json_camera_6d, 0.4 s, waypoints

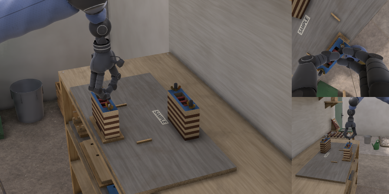R -143 -9 1786, 5 88 48, -57 42 -71, 0, tips 0 -13 159, 15 15 162, -15 1 156. Base. Camera 1025, -3 -88 -47
{"arm": {"position": [-0.143, -0.009, 1.786], "rotation": [0.820, 0.236, -0.521, -0.570, 0.416, -0.709], "gripper": 0.000, "thumb": [0.000, -0.013, 0.159], "index": [0.015, 0.015, 0.162], "middle": [-0.015, 0.001, 0.156]}, "base": [0.000, 0.000, 0.000]}

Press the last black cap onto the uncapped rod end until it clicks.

{"arm": {"position": [-0.148, -0.003, 1.787], "rotation": [0.824, 0.238, -0.515, -0.566, 0.406, -0.718], "gripper": 0.000, "thumb": [0.000, -0.001, 0.152], "index": [0.015, -0.002, 0.153], "middle": [-0.015, 0.000, 0.155]}, "base": [0.000, 0.000, -0.001]}
